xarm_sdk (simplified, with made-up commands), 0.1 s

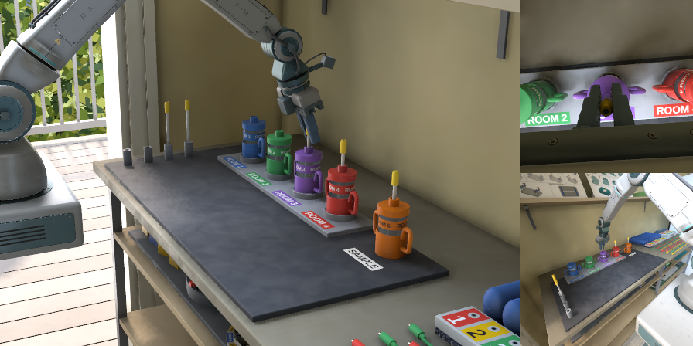R 708 -14 158, 35 0 -94, 2 -100 1, 12. Base. Camera -118 -1502 656, 40 86 -33, 91 -42 0
arm.set_servo_cartesian([707.6, -14.2, 157.8, 179.4, -20.2, 1.2])
arm.set_gripper_position(96)
base.move(0.0, 0.0, 0.0)

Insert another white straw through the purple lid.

arm.set_servo_cartesian([707.6, -14.3, 157.0, 179.3, -20.1, 1.2])
arm.set_gripper_position(204)
base.move(-0.1, 0.0, 0.0)
